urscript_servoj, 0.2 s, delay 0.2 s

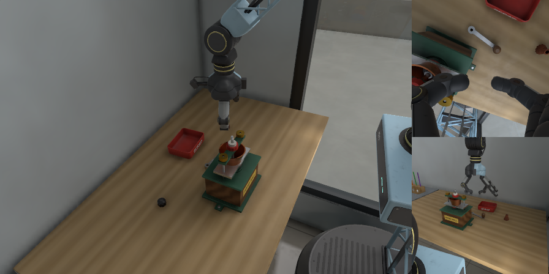R joints -14 22 -15 115 8 44 70, 630 22 189, 0 0 -100, 26 -96 0, 33, tips 0 -29 158, 30 125 157, 0 27 160, -30 120 161. Torso joints 481. Camera 366 763 767, 32 -70 -63, -93 -37 -6
servoj([-0.2509, 0.3826, -0.2559, 2.0089, 0.1384, 0.7692, 1.2172])
rq_move(200)
set_thumb([0.000, -0.029, 0.158])
set_index([0.030, 0.125, 0.157])
set_middle([0.000, 0.027, 0.160])
set_ring([-0.030, 0.120, 0.161])
set_torso([0.481])

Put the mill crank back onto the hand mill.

servoj([-0.2477, 0.4628, -0.3169, 1.9944, 0.2139, 0.7153, 1.4176])
set_ring([-0.030, 0.125, 0.157])
